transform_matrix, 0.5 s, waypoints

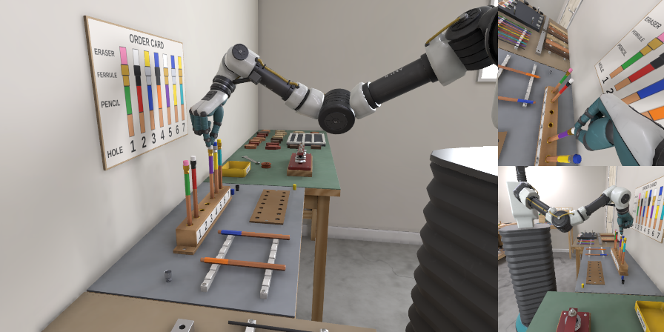R 541 -448 1094, 3 -1 -100, 79 61 1, 0, tips 14 42 123, 17 53 126, 7 44 70, -10 40 62, -21 39 55. Base. Camera 612 414 1254, -20 -95 -26, -98 21 -1
matrix: -0.608 0.794 0.026 0.541 0.794 0.608 -0.012 -0.448 -0.025 0.013 -1.000 1.094; gripper: 0.000; thumb: 0.014 0.042 0.123; index: 0.017 0.053 0.126; middle: 0.007 0.044 0.070; ring: -0.010 0.040 0.062; little: -0.021 0.039 0.055
base: 0.000 0.000 0.000

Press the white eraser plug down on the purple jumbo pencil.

matrix: -0.608 0.794 -0.001 0.540 0.794 0.608 -0.003 -0.449 -0.002 -0.002 -1.000 1.081; thumb: 0.016 0.047 0.122; index: 0.018 0.044 0.123; middle: 0.007 0.044 0.067; ring: -0.010 0.041 0.059; little: -0.021 0.040 0.053
